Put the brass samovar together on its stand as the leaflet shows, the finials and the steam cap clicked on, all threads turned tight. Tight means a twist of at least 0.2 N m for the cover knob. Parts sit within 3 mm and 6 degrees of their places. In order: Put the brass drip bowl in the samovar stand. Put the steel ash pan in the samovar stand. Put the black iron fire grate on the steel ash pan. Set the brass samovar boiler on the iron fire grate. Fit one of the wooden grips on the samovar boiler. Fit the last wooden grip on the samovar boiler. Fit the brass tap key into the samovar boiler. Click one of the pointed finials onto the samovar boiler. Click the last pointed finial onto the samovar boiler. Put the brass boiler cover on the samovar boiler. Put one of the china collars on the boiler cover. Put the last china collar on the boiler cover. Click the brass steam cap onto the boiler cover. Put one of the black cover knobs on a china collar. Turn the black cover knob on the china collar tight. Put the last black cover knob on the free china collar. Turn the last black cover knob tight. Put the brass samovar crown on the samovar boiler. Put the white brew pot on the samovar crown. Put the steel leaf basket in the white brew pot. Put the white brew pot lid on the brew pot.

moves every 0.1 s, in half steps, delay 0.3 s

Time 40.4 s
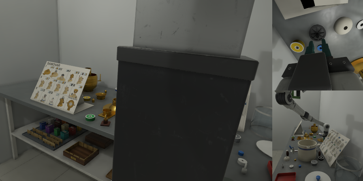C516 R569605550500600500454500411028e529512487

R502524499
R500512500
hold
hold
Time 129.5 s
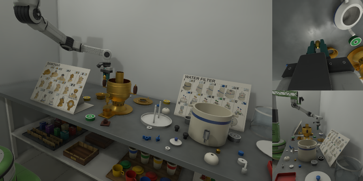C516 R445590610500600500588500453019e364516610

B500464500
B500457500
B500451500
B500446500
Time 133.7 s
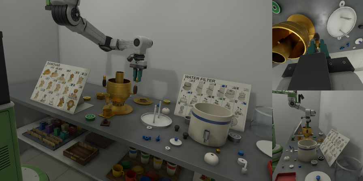C516 R508560511500600500588500453019e449508569

R498516501
R500514500
R500508500
R500506500
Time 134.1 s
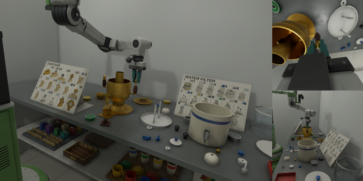C516 R507562511500600500588500453019e448510569

R498508501
R499510498
R500510500
R500506500
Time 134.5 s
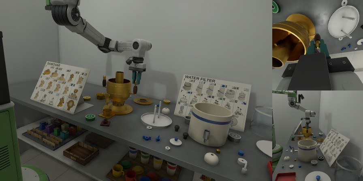C516 R507565511500600500588500453019e448511569

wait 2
R500504500
R498508501
R497512502
R495516503
R494518502
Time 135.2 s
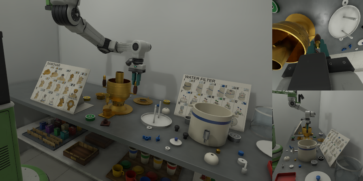C516 R507566511500600500588500453019e447512568

R492520503
hold
hold
R496508501
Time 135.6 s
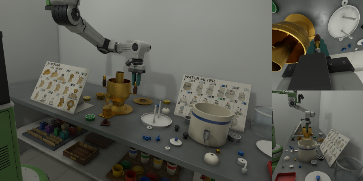C516 R507567511501600500588499453020e446513568

R497502499e507494500
R501496497e510490500
R503492498
R503490498
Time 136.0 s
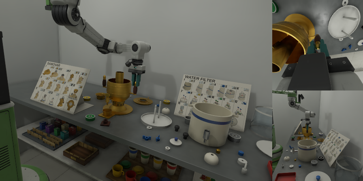C516 R506567511501600500588499453019e446513568

hold
hold
hold
R502494499500500500509
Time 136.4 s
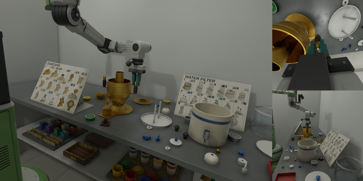C516 R507567511500600500588500453019e447512568

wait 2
R500496500500500500509
R500494500
R500492500
R500492500
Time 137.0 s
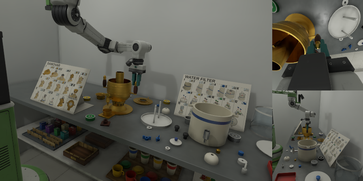C516 R507567511500600500588500453021e448511568

R499492498
hold
hold
R500498500
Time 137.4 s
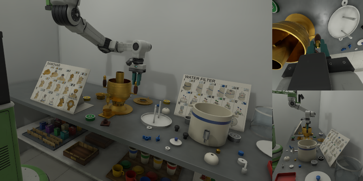C516 R507566511500600500588500453021e448511568

hold
R500498500500500500510
R500498500500500500509
hold
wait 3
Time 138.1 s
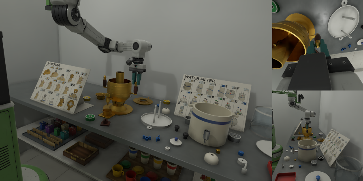C516 R507565511500600500588500453020e448511568

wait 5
R502500499
hold
hold
hold
R499480498
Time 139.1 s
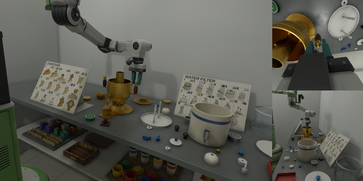C516 R507565511500600500588500453029e448511568

R498460501500500500540
R503454512500498500540
R510462529500496500540
R518478555500496500540e485476517
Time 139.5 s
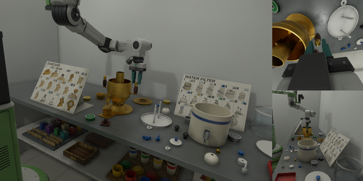C516 R507562510500600500588500453029e448510568

R525496580500494500540e476478521
R527510593500492500540
R528520595500490500540
R528538590502490499532
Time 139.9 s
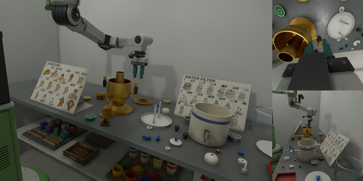C516 R511556522500600500590500456043e446505572

R528556583502490499500
R525568575500490500500e491518497
R524572573500492500500
R524572573502492499500
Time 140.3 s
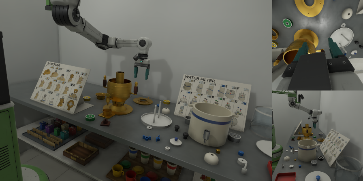C516 R516562539500600500592500462070e441505574

R523574572502490499500
R522572572502490499500
R521574570502490499500e519518482
R520576561502492499500e524518479
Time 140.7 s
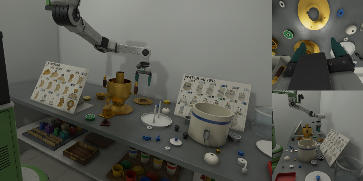C516 R522579557500600500595500469084e441511572

R517576549500492500500e528522474
R512564528500494500500e522522475
R505548511502496499500e512518482
R503526501
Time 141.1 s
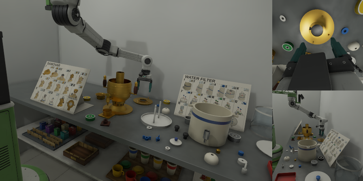C516 R525594569500600500597500475084e444514568

hold
hold
hold
R497516499
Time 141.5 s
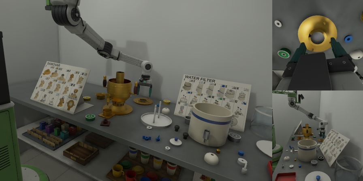C516 R526602572500600500597500477084e448518564

R497532499
R497540499
R500538500
R499532498
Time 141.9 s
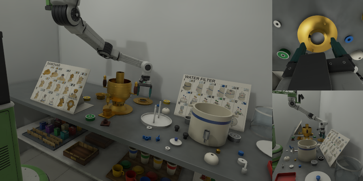C516 R526605572500600500597500477084e448519564

R502522499
hold
R500502500
hold
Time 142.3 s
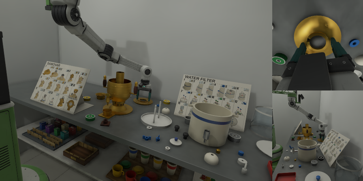C516 R526612571500600500597500477084e450522561

R499500498500498500460
R499500498500498500460
R500500500500500500460
hold
R500498500
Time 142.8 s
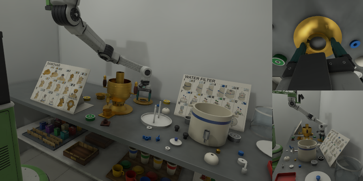C516 R526613571500600500598500478084e450523560

hold
hold
R500500500500500500460
R500500500500500500490
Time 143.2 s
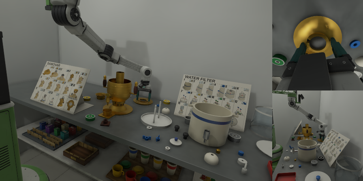C516 R526613572500600500597500478084e450523560

R500500500500500500490
R500500500500500500490
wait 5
R500482500
R499460498
R497432495499504498500e478472532
R492412491499510498500e469464540
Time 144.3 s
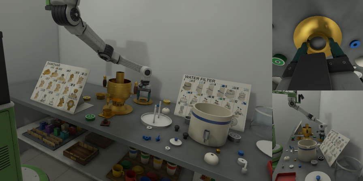C516 R526613572500600500597500478075e450523560

R480402482500522500500e463462542
R472400473499532503500e464462539
R469400468498536501500e464460536
R469400468498536501500e465458534
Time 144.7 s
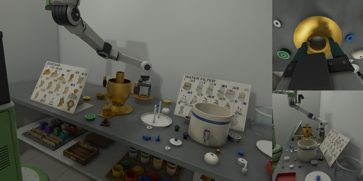C516 R524598570501600500596499472075e443516568

R469402468500536500500e470454530
R467402467500538500500e478452527
R466402465498538501500e478452525
R465402463498538501500e479454522
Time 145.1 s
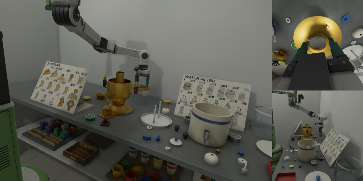C516 R519580565500600500587500452075e437510574

R461406461500536500500e479454519
R457412454500536500500e478456517
R451418449498538501500
R447424447499538503500
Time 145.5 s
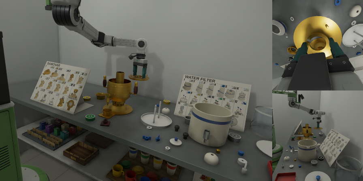C516 R512560557500600500571500430075e432500579

R443442442501536502500
R440460437500534500500e483480507
R433478430498534501500e480492506
R429488428498536501500e483498504
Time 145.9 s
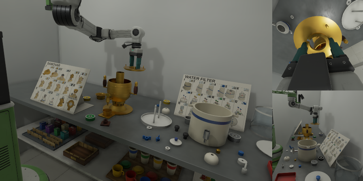C516 R502543547500600500550500413075e427492582

R435494433498534501500
R446502445500530500500
R465516466500524500500
R483524482498518501500
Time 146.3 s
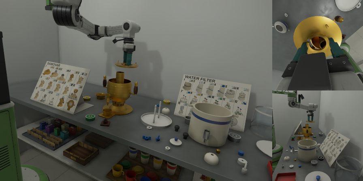C516 R488538533500600500526500403075e423490583

R495518493498510501500
hold
hold
hold
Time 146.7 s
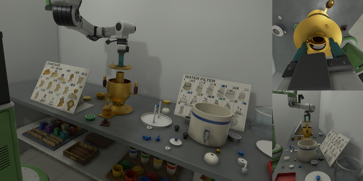C516 R480541525500600500508500400075e422492583

R502508499500502500500
R503518498500504500500
R503520498
R502514499
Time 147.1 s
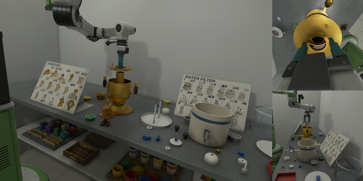C516 R480542525500600500507500400075e422493583

R500510500
R498506501
R500506500
R500506500
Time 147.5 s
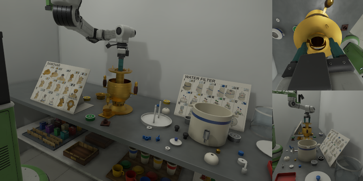C516 R480546525500600500505500400075e422495583

R500504500
R500502500
hold
hold
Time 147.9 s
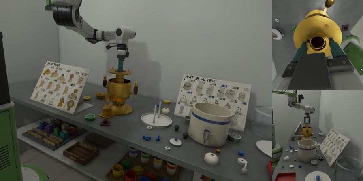C516 R480548525500600500505500400075e421497582

hold
R500510500
R500524500
R499530498
R499528498e496508498
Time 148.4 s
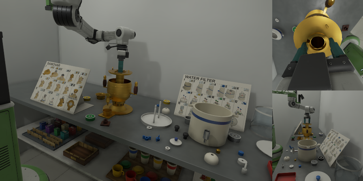C516 R480549525500600500505500400075e421497582

R498528501
R498528501
R499528498
R500526500
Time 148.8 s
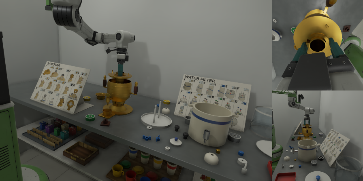C516 R480555525500600500505500400075e420500582

R498520501
R498512501
R500504500
hold
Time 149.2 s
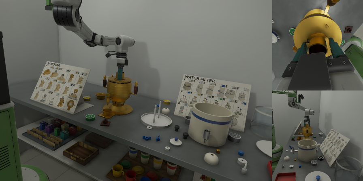C516 R480561525500600500505500400075e419503581

hold
R499500498500500500510
R499500498500500500508
hold
hold
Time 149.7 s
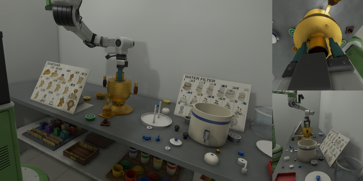C516 R480563525500600500505500400075e418504580

hold
hold
hold
hold
R500478500
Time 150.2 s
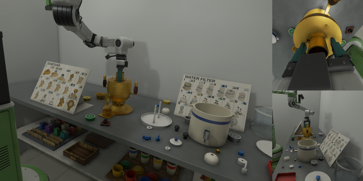C516 R480563525500600500505500400083e418504580

R500452500
R500430500
R502418506500500500460e512452511
R506426527500500500460
R513444551500500500460
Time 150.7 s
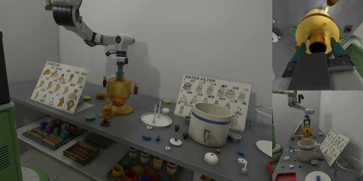C516 R480557525500600500505500400083e419502581

R518468580
R522492596
R522522599500500500461e462498502
R522550592e470512499
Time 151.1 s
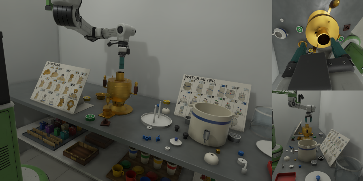C516 R482543533500600500505500400081e418493584

R520568586e479526495
R518576580e484530494
R518578575
R518582575
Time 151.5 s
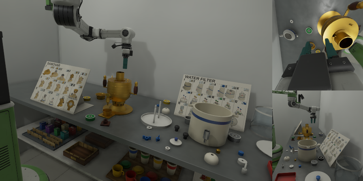C516 R487549553500600499505499400044e410492584

R516584574
R518584572
R520584571502502499500e519530489
R519584570e526528489
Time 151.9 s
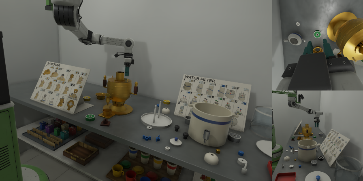C516 R490568571500600499505499400037e409501582

R517582571e533530487
R517584571
R517586564
R515586550
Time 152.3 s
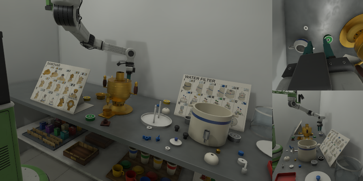C516 R494584585500600499504499400037e413506580

R509572530
R505552514
R502528503
hold
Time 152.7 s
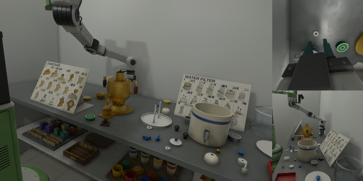C516 R497602598500600499504499400037e421514576

hold
hold
R508512497
R515526494
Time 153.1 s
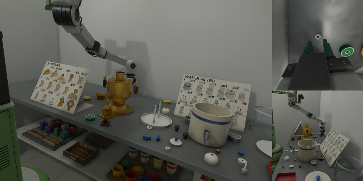C516 R497607598500600500504500400037e424518574

R515532494
R509530499
R504524499
R502518499
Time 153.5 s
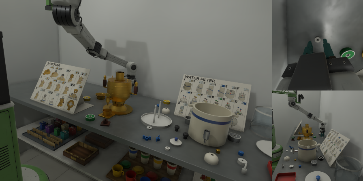C516 R499611598500600500504500400037e428520572

hold
hold
hold
R500500500501500502463
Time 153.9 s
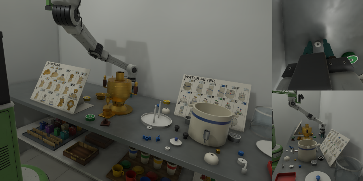C516 R500615598500600500504500400037e430522570

hold
hold
hold
hold
hold
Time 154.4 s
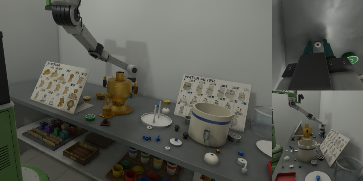C516 R500616598500600500504500400037e431521570

hold
hold
hold
hold
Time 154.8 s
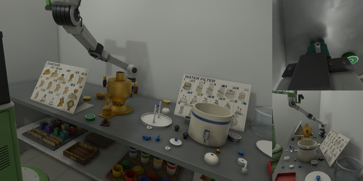C516 R500616598500600500504500400020e431521570

R499482498e491486511
R499460498e484476519
R498436501e475468524
R500424500e475464524
R500430500e480468521
R500448500e487476513
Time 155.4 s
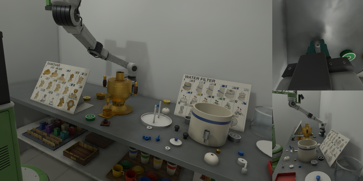C516 R500610598500600500504501400020e429519572

R500474500e495488506
R500490500e497494502
hold
hold
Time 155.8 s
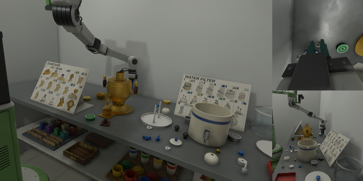C516 R500597598500600500504500400020e424512576

B500499500
B498496500
B495490500
B491483500
B487476500
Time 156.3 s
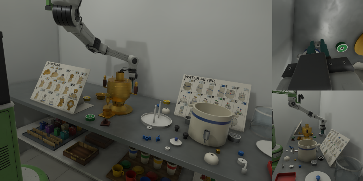C516 R500597598500600500504500400020e424512576

B484469500
B481464500
B479460500
B477456499
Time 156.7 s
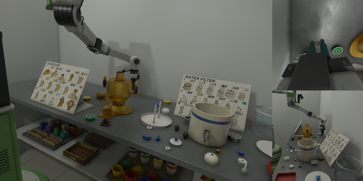C516 R505597589500600500504500400020e431512566

B476453499
B476452500
B475452500
B475453500
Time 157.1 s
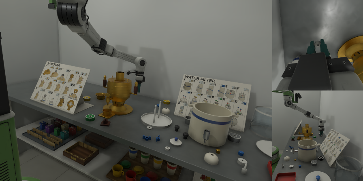C516 R516597574500600500504500400020e440512553

B477456500
B479459499
B481463499
B484469500
